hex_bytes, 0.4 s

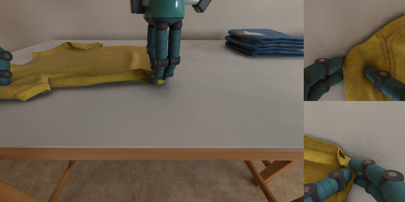R 15 107 234, 1 100 -1, 33 -1 -94, 0, tips 0 -10 144, 12 0 146, -12 4 146. L -290 113 186, -1 100 1, 11 -1 99, 29, tips 0 23 145, 12 -23 146, -12 -22 146. Base. Head 0 37. Camera 931, 0 60 80, 100 0 0

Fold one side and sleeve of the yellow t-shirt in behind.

800800800800800800FFF80080080080080080080080080080783A80F800800800FFF80069075580094178E80093B78E800800800800800
